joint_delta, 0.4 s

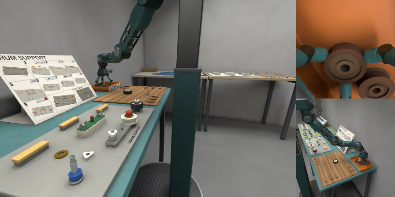R joints 25 39 50 -16 -52 -155, 589 -262 5, 0 0 -100, -72 69 0, 52, tips 0 -35 144, 30 17 141, -29 17 141. Torso joints 744. Base. Camera -168 720 234, 33 -90 -28, -94 -34 -1

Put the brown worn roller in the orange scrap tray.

R500490560509450484507t500496504i503501505m497502505 B500500500
